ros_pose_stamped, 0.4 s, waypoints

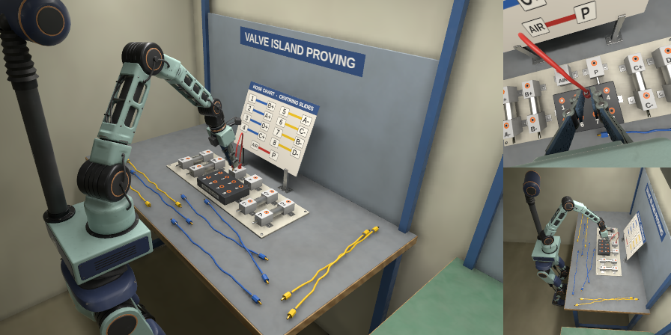R 595 167 139, 37 1 -93, 3 -100 0, 15. Base. Camera -257 -981 899, 56 67 -48, 77 -63 2
pose: {position: {x: 0.5948, y: 0.1667, z: 0.1391}, orientation: {x: -0.982, y: -0.015, z: -0.188, w: 0.002}}
gripper: {position: 0.0155}
base: {forward: 0.0000, left: 0.0000, turn_left: 0.000}

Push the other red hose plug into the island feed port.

pose: {position: {x: 0.6694, y: 0.1312, z: 0.1288}, orientation: {x: -0.957, y: -0.004, z: -0.291, w: -0.002}}
gripper: {position: 0.0000}
